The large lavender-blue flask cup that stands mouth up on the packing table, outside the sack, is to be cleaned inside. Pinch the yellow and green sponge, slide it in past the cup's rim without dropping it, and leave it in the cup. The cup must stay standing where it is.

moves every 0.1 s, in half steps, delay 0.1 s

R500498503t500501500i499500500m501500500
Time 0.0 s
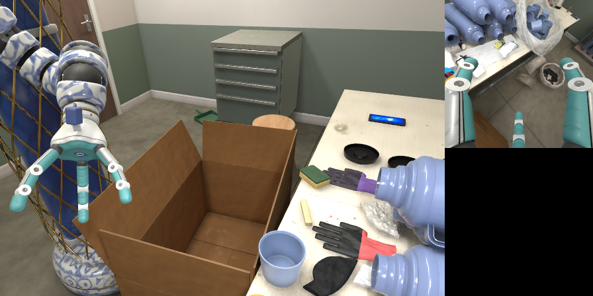C532 R435576336512558420402520500142t500418647i571541647m429541647e397562446

R502494507t500512500i490494500m510494500
R510492513499496502500
R525486527498492503500t500510499i491495499m509495499
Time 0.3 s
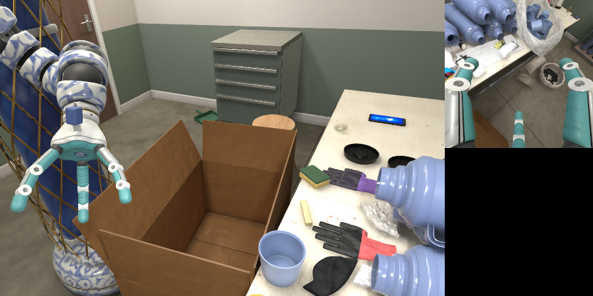C532 R435576336512558420402520500141t500421647i568539647m432539647e397562446

R541482541496488505500t500504501i493496502m507496502
R561476559495484506500t500499500i499499500m501499500
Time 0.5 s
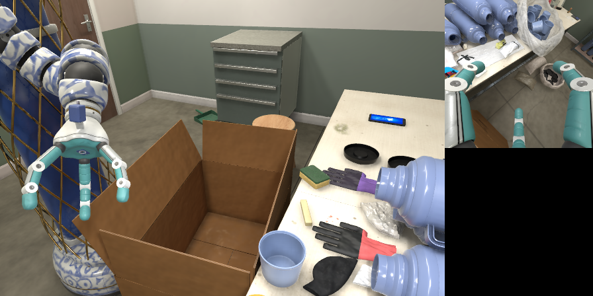C532 R437575337513558420402519498124t500430647i560535647m440535647e398562447

R577470574494478508500t500499500
R587466584493474510500t500501499
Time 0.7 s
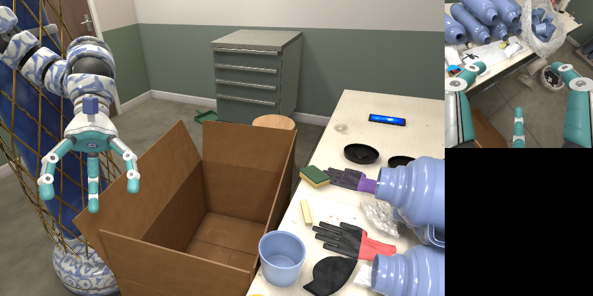C532 R441574341515558420402517494119t500431647i558533648m442533648e399561450

R593466589492472511500t500509501i488493501m512493501
R597468591492472511500t500502500i499500500m501500500
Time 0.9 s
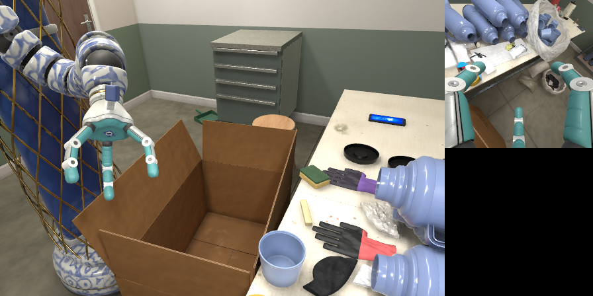C532 R448571348519557420402515486121t500431647i559534647m441534647e401560454

R598470592492472511500t500499500i502502499m498502499
R598470592492472511500t500496499
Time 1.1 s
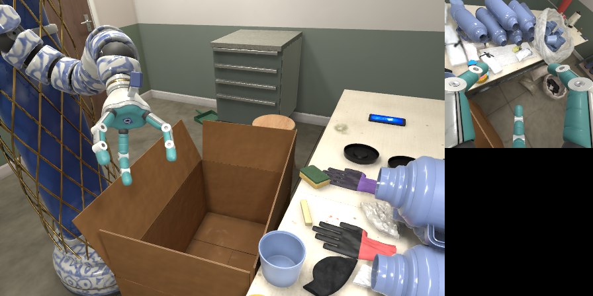C532 R459568357525555420403510476110t500435647i554531648m446531648e404559460

R598472592492472511500i504502499m496502499
R598472592493472512500
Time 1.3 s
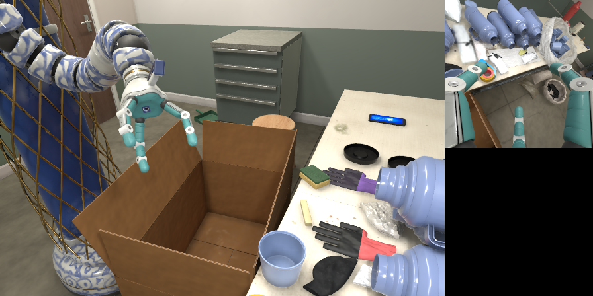C532 R465566363528554421405507470118t500432647i558534647m442534647e405558462

R597474594494472511500
R597474594493472510500
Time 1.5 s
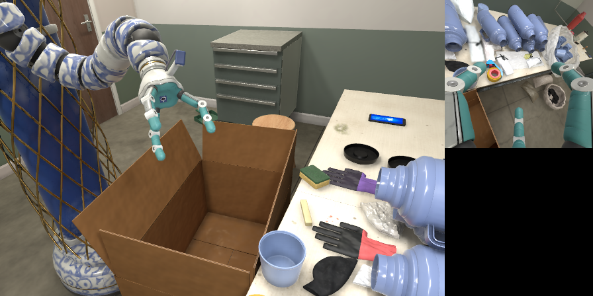C532 R474564371533554422407503463120t500432647i559534647m441534647e408557466

R598474592493472510500
R598476592492472511500
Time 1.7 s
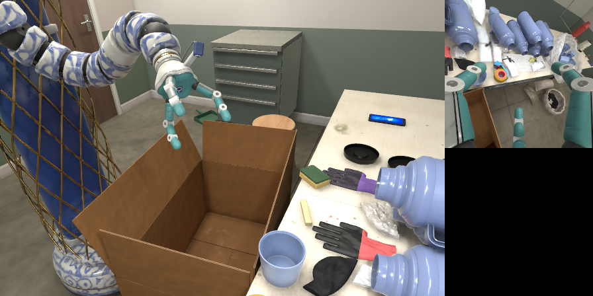C532 R484561380538553424411498454120t500432647i559534647m441534647e412555471

R598478592493472512500
R597478594492472511500
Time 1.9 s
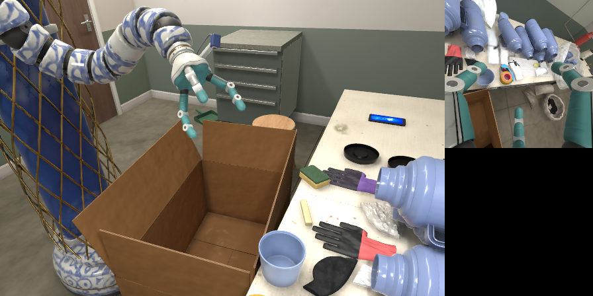C532 R491560386541553426414495449120t500432646i559534647m441534647e414554473

R598476592493470510500
R600478593493470510500
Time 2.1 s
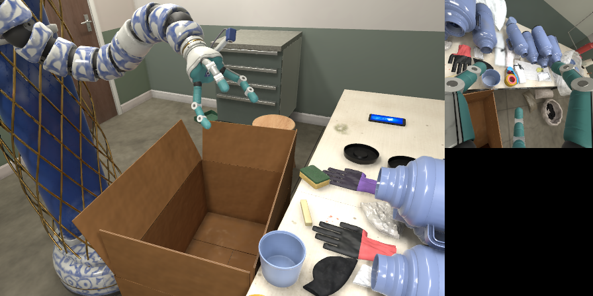C532 R501558395546553429420490441120t500432646i559534647m441534647e419551477

R598480592494470511500
R597482591494472511500
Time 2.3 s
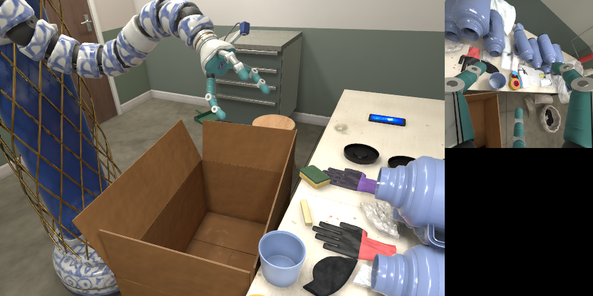C532 R508557401549553431424487436120t500432646i559534647m441534647e421549478

R598480592494472511500
R598482592493472510500
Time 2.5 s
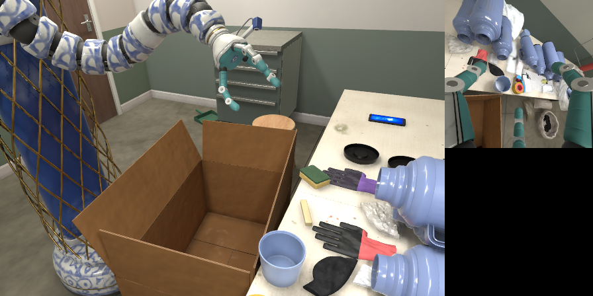C532 R519555411554553435432482429120t500432646i559534647m441534647e427545481

R597482594493470510500
R597484594493470512500
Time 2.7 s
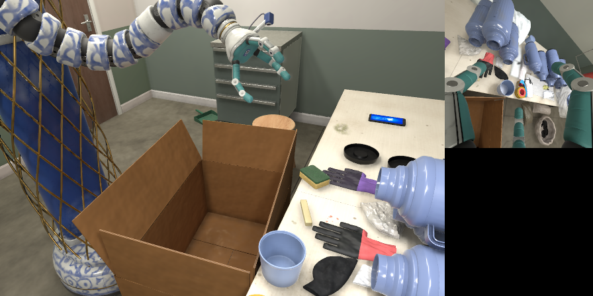C532 R525554416556554437436479426120t500432646i559534647m441534647e429544482

R599484595493470512500
R598486592493472512500
